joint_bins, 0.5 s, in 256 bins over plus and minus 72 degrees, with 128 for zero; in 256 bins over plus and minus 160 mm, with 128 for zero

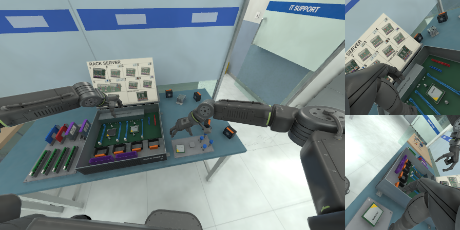R joints 86 33 -103 98 106 -43 -42, 471 -12 146, 6 -1 -100, -11 99 -1, 81, tips 13 -11 103, 20 89 104, 5 90 105, -8 33 56, -18 33 50. L joints 108 70 -118 108 64 -50 50, 546 331 216, 0 0 -100, -100 -1 0, 58, tips 13 -4 105, 20 -75 105, 6 -74 105, -8 -34 56, -18 -33 50. Torso joints 774. Base. Camera 134 8 639, 69 6 -72, 8 -100 0

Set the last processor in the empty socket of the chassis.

128 128 128 128 131 127 127 255 128 128 128 128 128 128 128 128 128 128 128 128 128 128 128 128 128 128 128 128 128 128 183 128 128 128 128 128 128 128 128 128 128 128 128 128 128 128 128 128 128 128
